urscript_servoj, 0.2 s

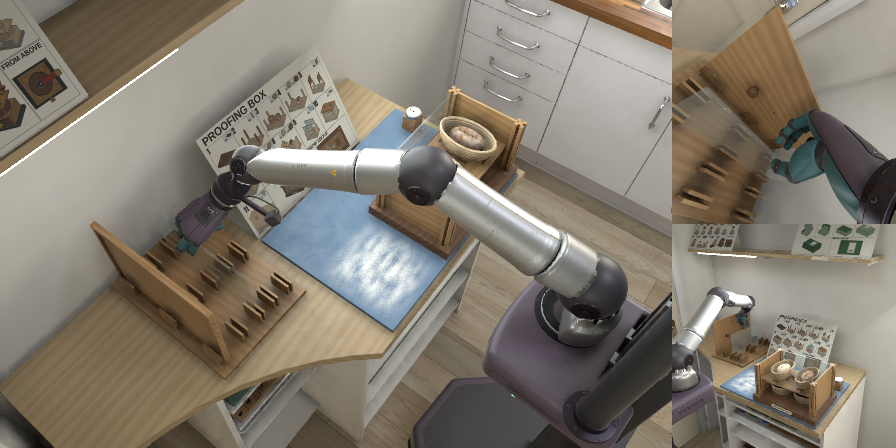R joints -19 64 3 44 -141 -45 77, 737 346 200, 42 3 -91, -6 100 0, 22, tips 15 28 125, 24 65 125, 6 65 125, -10 40 66, -22 39 60. Torso joints 813. Base. Camera 37 675 1283, 39 -42 -82, -74 -67 -1
servoj([-0.3393, 1.1135, 0.0458, 0.7702, -2.4564, -0.7842, 1.3358])
rq_move(197)
set_thumb([0.015, 0.028, 0.125])
set_index([0.024, 0.065, 0.125])
set_middle([0.006, 0.065, 0.125])
set_ring([-0.010, 0.040, 0.066])
set_little([-0.022, 0.039, 0.060])
set_torso([0.813])
set_base([0.000, 0.000, 0.0000])

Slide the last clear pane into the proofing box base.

servoj([-0.3379, 1.1205, 0.0491, 0.7750, -2.4525, -0.7744, 1.3259])
rq_move(198)
set_thumb([0.016, 0.029, 0.125])
set_middle([0.006, 0.064, 0.125])
set_little([-0.021, 0.039, 0.060])
